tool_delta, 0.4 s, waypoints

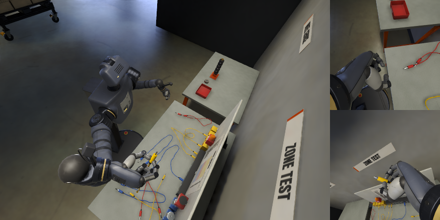R 21 492 147, 72 31 62, 66 0 -76, 1, tips 18 34 106, 19 56 108, 6 45 63, -10 43 56, -22 42 51. L 164 1172 942, 30 78 -54, -36 -44 -83, 14, tips 17 -26 106, 17 -67 108, 7 -44 74, -10 -40 66, -21 -39 60. Base. Camera 1311, 9 82 57, 99 -11 0

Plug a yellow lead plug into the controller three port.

R573492463508511498499t501511493i502488493m500500501r500500500l500500500 L500500500500500500499t500500500i500500500m500500500r500500499l500500500 B500500500
